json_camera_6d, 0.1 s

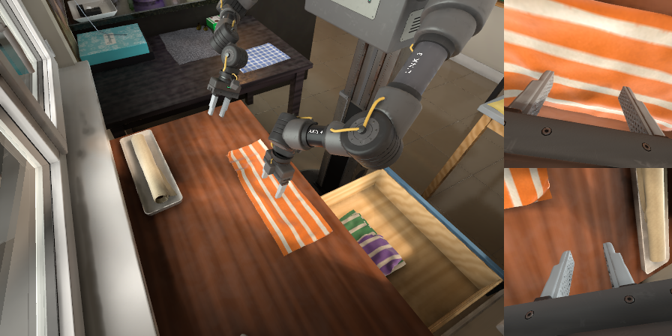R -134 -209 1060, -35 85 38, -76 -2 -65, 39. L 68 58 972, -19 70 69, 45 68 -57, 85. Camera 1606, -1 -65 -76
{"right": {"position": [-0.134, -0.209, 1.060], "rotation": [0.547, 0.521, -0.655, -0.759, -0.021, -0.651], "gripper": 0.039}, "left": {"position": [0.068, 0.058, 0.972], "rotation": [0.872, -0.204, 0.444, 0.452, 0.684, -0.573], "gripper": 0.085}}

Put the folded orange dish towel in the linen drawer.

{"right": {"position": [-0.135, -0.209, 1.060], "rotation": [0.539, 0.527, -0.657, -0.766, -0.018, -0.643], "gripper": 0.040}, "left": {"position": [0.068, 0.061, 0.976], "rotation": [0.880, -0.194, 0.434, 0.439, 0.681, -0.586], "gripper": 0.085}}
